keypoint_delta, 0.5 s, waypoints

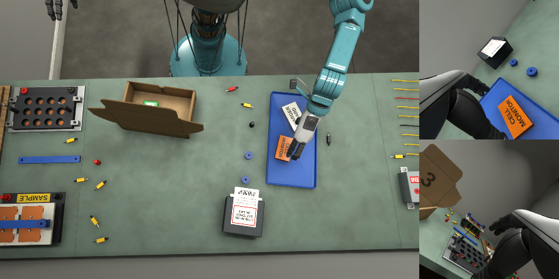R -461 815 635, -9 82 -57, -13 -57 -81, 96, tips 15 -12 123, 21 105 124, 4 107 125. L 273 910 232, -1 100 -3, 28 3 96, 96, tips 15 12 123, 21 -104 125, 4 -106 126. Base. Camera 1007, 0 97 24, 100 0 0

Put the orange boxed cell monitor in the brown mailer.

R500500500500500501500500501t500500500i500500500m500500500 L489568486500501500500500500t500500500i500498500m500500500
